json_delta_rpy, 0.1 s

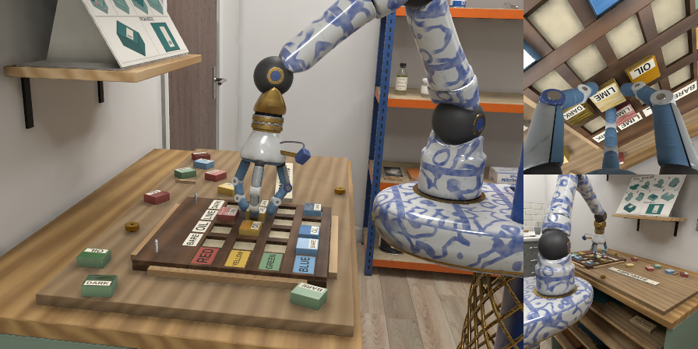R 470 264 60, 8 16 -98, 87 48 15, 38, tips 0 -29 146, 22 12 146, -24 14 146. Base. Camera 334 1241 418, 12 -95 -28, -99 -14 3

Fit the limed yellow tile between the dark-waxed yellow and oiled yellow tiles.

{"arm": {"position": {"x": 0.6, "y": 0.1, "z": -2.3}, "rotation": {"roll": -1.3, "pitch": 1.0, "yaw": 0.0}, "grip": 0.16}}
